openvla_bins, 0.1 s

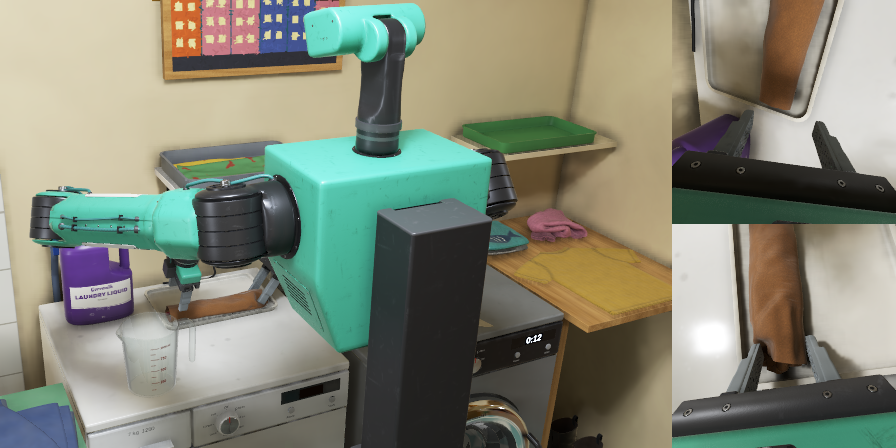R -202 182 2088, -55 84 3, -48 -34 80, 50. L -377 167 1924, -26 73 64, 42 68 -60, 70. Base. Camera 991, 5 -93 -38

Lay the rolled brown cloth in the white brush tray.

128 128 128 128 128 128 126 128 128 128 128 128 128 162 128 128 128
